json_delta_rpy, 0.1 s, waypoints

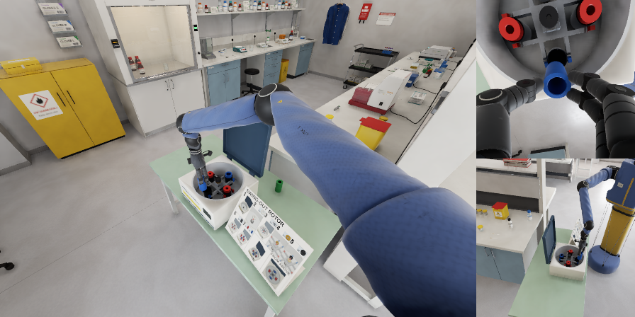R 916 44 251, -1 -2 -100, -96 -29 2, 34, tips 0 -29 176, 15 28 178, -15 28 178. Base. Head -11 40. Camera 144 -18 1023, 75 -15 -65, -19 -98 0

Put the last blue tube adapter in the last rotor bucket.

{"arm": {"position": {"x": 3.3, "y": -21.9, "z": -14.4}, "rotation": {"roll": 0.1, "pitch": 0.0, "yaw": 0.0}, "grip": 0.14, "thumb": {"thumb_x": 0.0, "thumb_y": 13.4, "thumb_z": -4.3}, "index": {"index_x": 0.0, "index_y": -10.9, "index_z": -3.7}, "middle": {"middle_x": 0.0, "middle_y": -10.5, "middle_z": -2.9}}, "base": {"forward": 0.3, "left": 0.3, "turn_left": 0.0}, "head": {"pan": 0.2, "tilt": 0.0}}
